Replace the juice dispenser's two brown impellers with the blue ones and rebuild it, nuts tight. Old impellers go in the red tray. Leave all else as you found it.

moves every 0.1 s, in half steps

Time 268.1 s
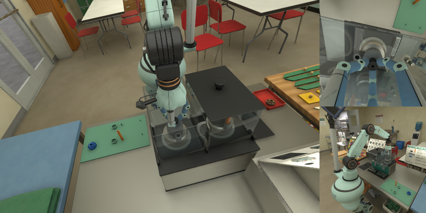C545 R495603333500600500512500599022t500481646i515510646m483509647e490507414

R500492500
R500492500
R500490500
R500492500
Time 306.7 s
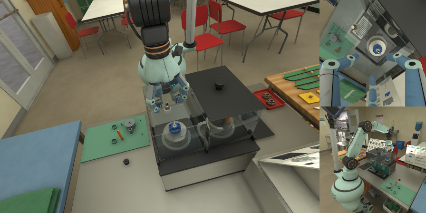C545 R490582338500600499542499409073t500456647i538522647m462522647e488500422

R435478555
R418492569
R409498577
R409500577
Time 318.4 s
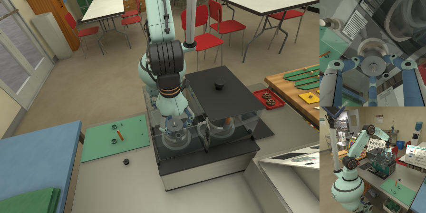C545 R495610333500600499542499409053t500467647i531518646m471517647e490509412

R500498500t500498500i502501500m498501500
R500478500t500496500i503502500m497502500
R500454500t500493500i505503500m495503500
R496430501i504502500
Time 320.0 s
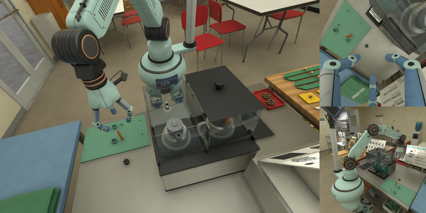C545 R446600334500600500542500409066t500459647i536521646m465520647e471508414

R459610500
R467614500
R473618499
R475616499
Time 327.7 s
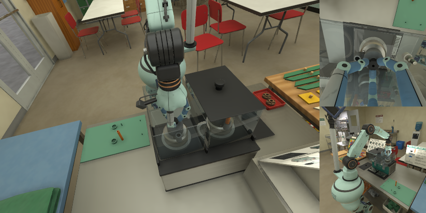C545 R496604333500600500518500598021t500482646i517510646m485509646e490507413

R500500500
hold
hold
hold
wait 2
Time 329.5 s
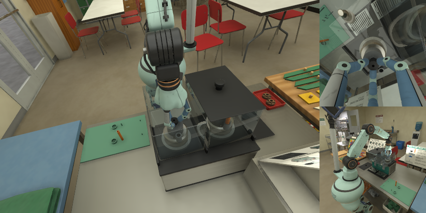C545 R495604333500600500554500416021t500482646i517509646m485510646e490507414

R502500500500618500500
R502500500498618500500
R502500500500620500500
R502500500500616500500m515490491
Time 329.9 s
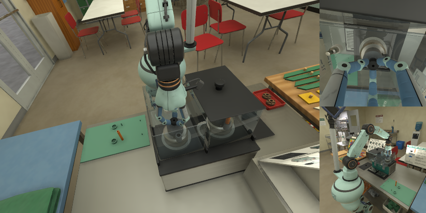C545 R495604334500600500468500405021t500482646i517509646m485509646e490507414

R502500500500618500500
R502500500498620500500
R502500500498618500500
R502500500500618500500
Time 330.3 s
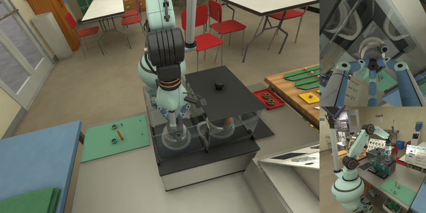C545 R496604333500600500406500465021t500482646i516510646m484508646e490507414

R502500498500618498500
R500500498500618500500
R500500500500618500500
R502502498500618500500i484492491m518491490
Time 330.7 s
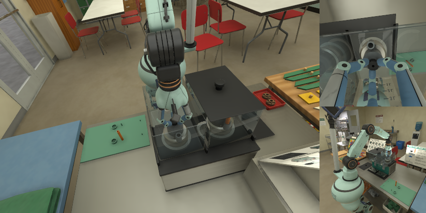C545 R496604333500600500414500551021t500482646i516511646m484508646e490507413

R500500498500620500500
R500500498500612500500i484491492m517492491
R502500500498570502500
R502500500
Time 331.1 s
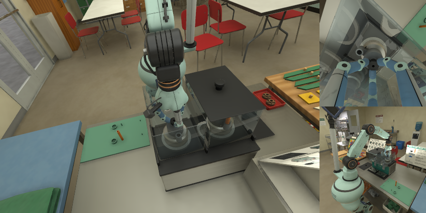C545 R496604333500600500472500596021t500482646i517510646m484509646e490507413

R500500500500502500500
hold
hold
R500500500500498500500t500508497i487494494m513493494
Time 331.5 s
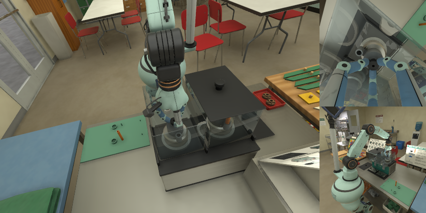C545 R496604333500600500473500596021t500482646i517510646m484509646e490507413

R500500500500486500500t500503499i495498498m504498498
R500502500500448500500t500499500i501500500m499501500
R500502500500410500500t500497500i503501500m498502500
R500502500500390500500t500495500i504502500m497503500
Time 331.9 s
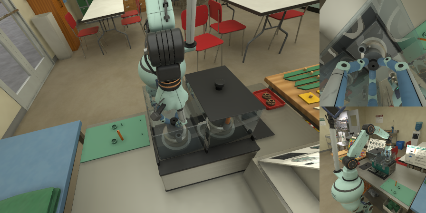C545 R496604333500600500439500579025t500480646i518511646m482510646e490507413

R498500500500386500500
R498500500500382500500t500498500i502501500
R500500500500382500500t500499500m498501500
R500500500500382500500t500499500i501500500
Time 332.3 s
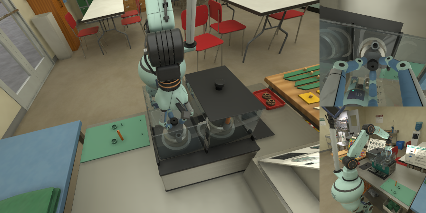C545 R496604333500600500400500504032t500476646i521513646m480512646e490507414

R500500500500382500500
R500500500500380500500t500499500
R500500500500382500500
R500500500500384500500
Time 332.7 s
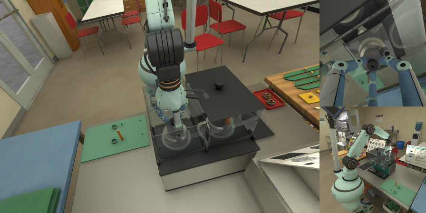C545 R496604333500600500435500424034t500475646i522513646m479513647e490507414

R500500500500382500500
R500500500500382502500
R500500500500382502500
R500500500502380500500
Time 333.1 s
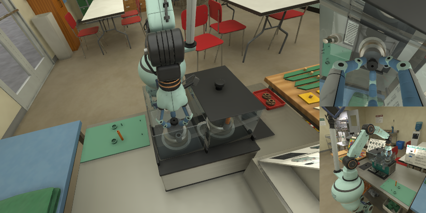C545 R496604333500600500519500402034t500475646i522513646m478513647e490507414

R500500500502382500500
R500500500500382500500
R500500500500382500500
R500500500500382500500
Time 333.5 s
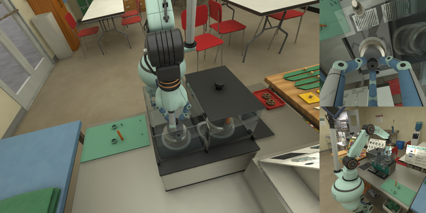C545 R496604333500600500588500453034t500475646i522513646m478513647e490507413

R500500500500380500500
R500500500500382500500
R500500500500382500500
R500500500500382500500
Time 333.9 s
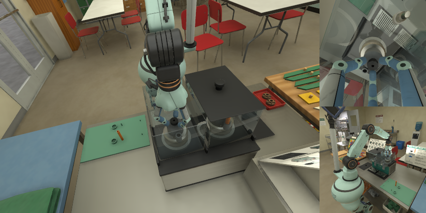C545 R496604333500600500592500539034t500475646i522513646m478513647e490507413

R500500500500380500500
R500500500500382500500
R500500500500392500500
R500500500500430500500
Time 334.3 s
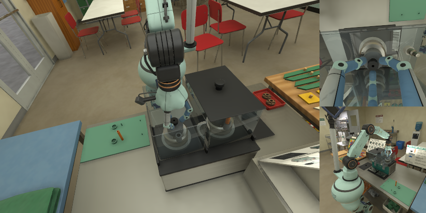C545 R496604333500600501529499596034t500475646i522513646m478513647e490507413

hold
hold
hold
Rt500504500i496497500m504498500
hold
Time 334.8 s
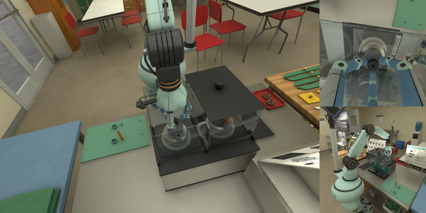C545 R496604333500600501518499598033t500476646i521512647m479512647e490507413

Rt500504500i496497500m504497500
Rt500504500i496498500m504497500
Rt500504500i496498500m504497500
Rt500500499i499499499m501499499
Rt500504498i493496496m507496496
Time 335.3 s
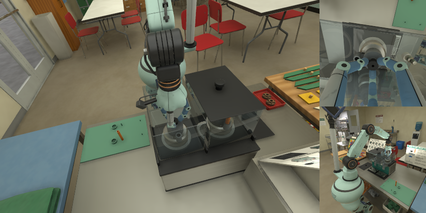C545 R496604333500600501518499598024t500480646i518510647m483510647e490507413

Rt500509496i487492493m513493493
Rt500513495i483491491m517491491
hold
R500500500498526500500t500511495
R500500500498574500500
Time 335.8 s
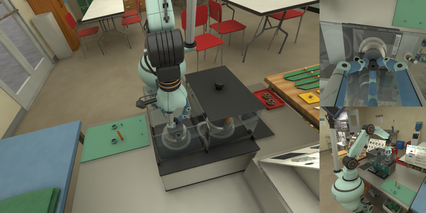C545 R496604333500600500521500598021t500482646i517509646m484509646e490507414

R500498500500606500500
R500500500500618500500
R500500500500618500500
R500498500500618500500
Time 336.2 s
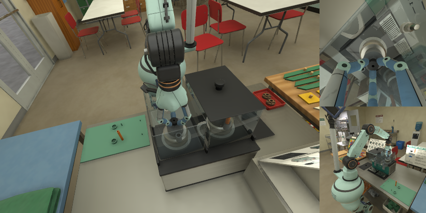C545 R496604333500600500590500544021t500482646i517509646m484509646e490507414

R500500500500618500500
R500500500500618500500
R500500500500618498500
R500500500500620498500
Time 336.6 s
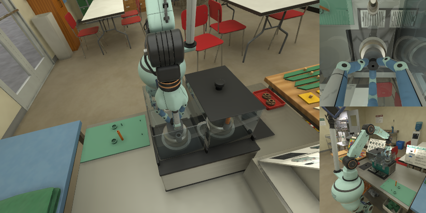C545 R495604333500600500591500458021t500481646i517509646m485509646e490507413

R502500500500620500500
R502500500500620500500
R502500500500618500500
R502500500500620500500
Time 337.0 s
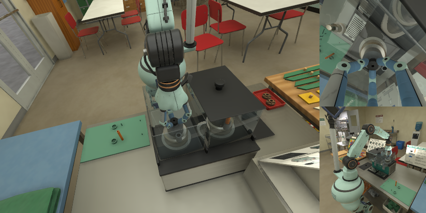C545 R495604333500600500523500403021t500481646i517509646m484509646e490507413

R502500500500618500500
R502500500500616500500
R502500500498618500500
R502500498498618500500
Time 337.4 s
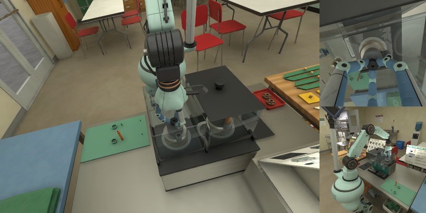C545 R495604333500600500440500420021t500481646i516509646m484509646e490507413

R502500498500620500500
R502500498500620500500
R502500498498618500500
R500500498498618500500
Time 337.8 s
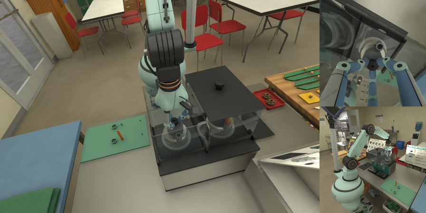C545 R496604333500600500400500499021t500481646i516509646m484509646e490507413

R500500498500618500500
R500500498500620500500
R500500498500620500500
R500500498498616500500
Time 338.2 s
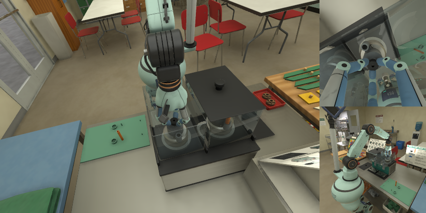C545 R496604333500600500436500577021t500481646i516509646m484509646e490507413

R500500498498592500500
R500500498500544500500
hold
hold
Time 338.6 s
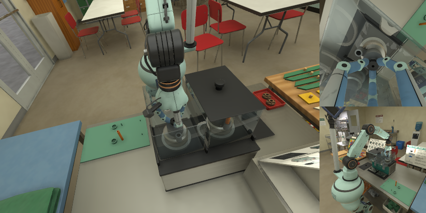C545 R496604333500600500473500596021t500482646i516509646m484509646e490507413

R500500500500496500500t500508496i488493494m512494494
R500500500500486500500t500503499i496498498m504498498
R500500500500448500500t500499500i501500500m499501500
R500500500500410500500t500497500i503501500m498502500
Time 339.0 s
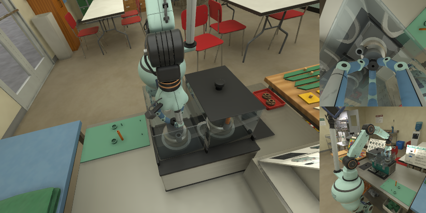C545 R496604333500600500457500590023t500481646i517511646m482509646e490507413

R500500500500390500500t500495500i504502500m497502500
R500500500500384500500i503501500
R500500500500380500500t500498500
R500500500500384500500t500499500m498502500
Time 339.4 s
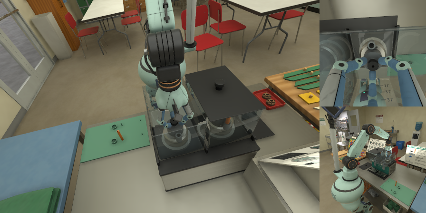C545 R496604333500600500403500526031t500476646i521512646m480511646e490507413

R500500500500382500500i501501500
R500500500500382500500t500499500
R498500500500382500500
R498500500500382500500
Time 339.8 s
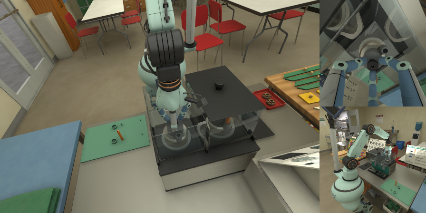C545 R496604333500600500420500440034t500475646i521513646m478513646e490507414

R500500500500384500500t500499501
R500500500500380500500
R500500500500380500500
R500500498500382500500
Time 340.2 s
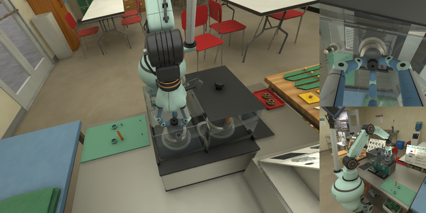C545 R496604333500600500496500400035t500474647i522513647m478513646e490507414

R500500498500382502500
R500500500500384502500
R502500502502382500500
R500500500502382500500
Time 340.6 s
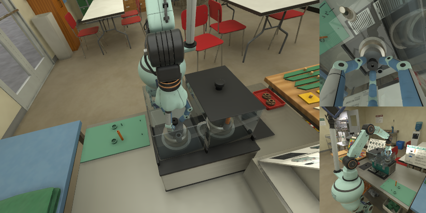C545 R496604333500600500576500435035t500474647i522513647m478513646e490507413

R500500500500382500500
R500500500500382500500
R500500500500382500500
R500500500500380500500
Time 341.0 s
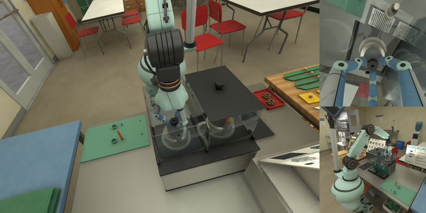C545 R496604333500600500598500518035t500474647i522513647m478513646e490507413

R500500500500382500500
R500500500500382500500
R500500500500382500500
R500500500500388500500
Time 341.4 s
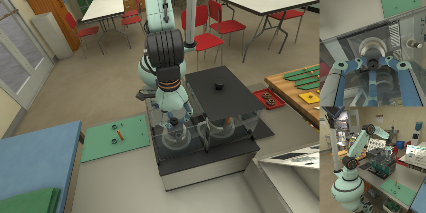C545 R496604333500600501547499588035t500474647i522513647m478513646e490508413

R500500500500432500500
R500500500498476500500
hold
hold
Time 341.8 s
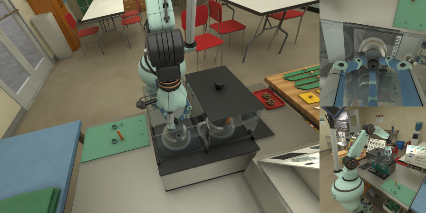C545 R496604333500600500518500598035t500474647i522513647m478513646e490507414

Rt500506500i496497500m504498500
hold
Rt500506500i496497500m504497500
Rt500506500i496498500m504497500
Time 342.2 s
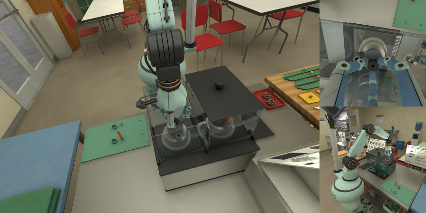C545 R496604333500600500518500598026t500480647i518510647m482511647e490507414

Rt500504500i498499500m504497500
Rt500505497i494497497m506497497
Rt500509494i488493493m512493493
Rt500514493i483490490m516491490
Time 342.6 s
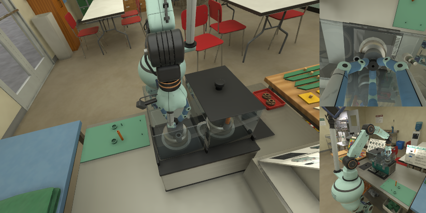C545 R496604333500600500518500598022t500482646i517510646m483510646e490507414

R500500500500508500500t500513494i484491491
R500500500500550500500m515492492
R500498500500594500500
R500498500500614500500
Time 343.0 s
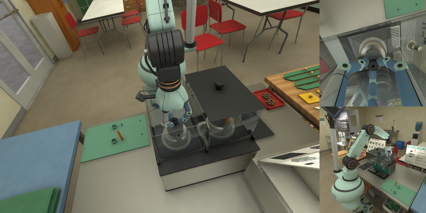C545 R496604333500600500562500579021t500482646i517509646m484509646e490507413

R500500500500618500500
R500500500500618500500
R500500502500618498500
R500500502500618498500
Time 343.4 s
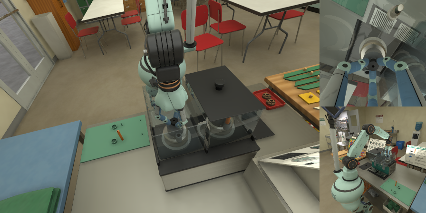C545 R495605333500600500600500501021t500482646i517509646m484509646e490507413

R502498500500618500500
R502500500500616500500
R502500500500618500500
R502500500500620500500
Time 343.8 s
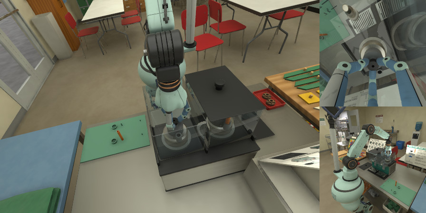C545 R495605333500600500564500423021t500482646i517509646m484509646e490507413

R502500500500618500500
R502500500500620500500
R502500498498620500500
R502500498498618500500
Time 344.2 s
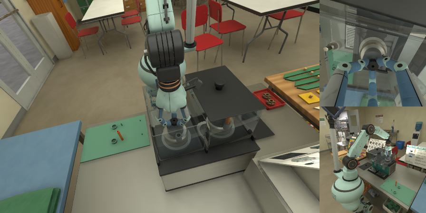C545 R495605333500600500479500402021t500482646i517509646m484509646e490507413

R502500498500618500500
R502500498500618500500
R502500498498618500500
R500500498498620500500
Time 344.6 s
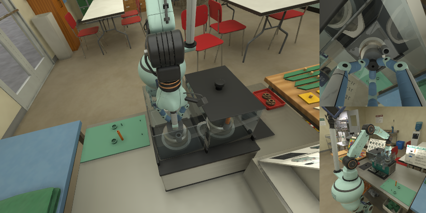C545 R496605333500600500411500455021t500482646i517509646m484509646e490508413

R500500498498618500500m515493492
R500500498500620500500
R500500498500618500500
R500500498498618500500
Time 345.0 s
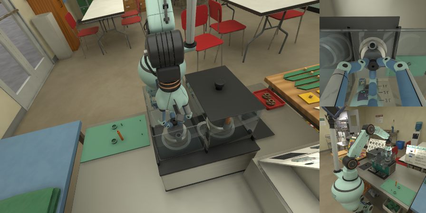C545 R496605333500600500409500542021t500482646i517509646m484509646e490508413

R500500498498618500500
R500500498500618500500
R498500498500610500500
R498500500500570500500
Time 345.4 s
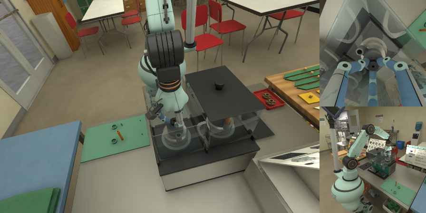C545 R496605333500600500469500595021t500483646i517509646m484510646e490507413

R500500500500526500500
hold
hold
R498500500500496500500t500509496i488493494m512494494
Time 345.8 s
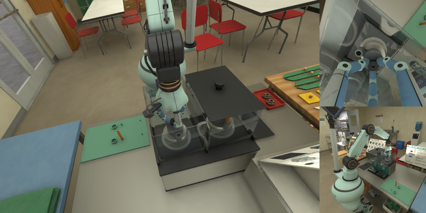C545 R496605333500600500473500596021t500483646i517509646m484510646e490507413

R498500500500484500500t500503499i496498499m504498499
R500500500500448500500t500499500i501500500m499501500
R500500500500412500500t500497500i503501500m498502500
R500500500500390500500t500495500i505502500m497503500
